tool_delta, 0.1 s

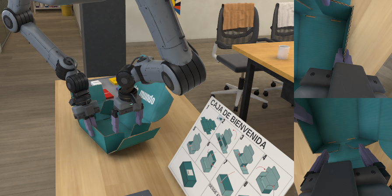R -65 604 1065, -3 99 10, 82 -4 57, 93. L -204 660 1100, 28 93 -23, -82 11 -56, 7. Base. Camera 706, 1 42 91, 100 -2 0

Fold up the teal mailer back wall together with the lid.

R495496513504499500481 L497501507499500500493
